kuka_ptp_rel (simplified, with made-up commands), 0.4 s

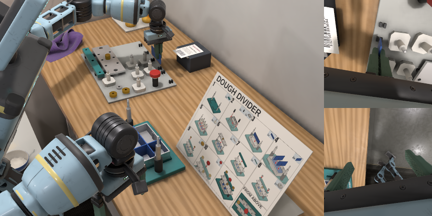R joints 141 64 -93 104 -76 105 -98, 468 -363 1058, 0 0 -100, -64 -77 0, 110. L joints 127 69 -105 70 95 -84 -64, 524 578 895, 1 0 -100, -91 -42 -1, 2. Torso joints 385. Base. Camera 577 -953 1789, -2 79 -61, 100 2 -1

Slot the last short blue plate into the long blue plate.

R: PTP_REL {A1 -0.34, A2 -0.02, A3 0.24, A4 -0.02, A5 -0.12, A6 0.02, A7 0.01}
L: PTP_REL {A1 6.37, A2 1.07, A3 0.38, A4 11.22, A5 -0.10, A6 -5.75, A7 1.45}
L: GRIP(0.0)
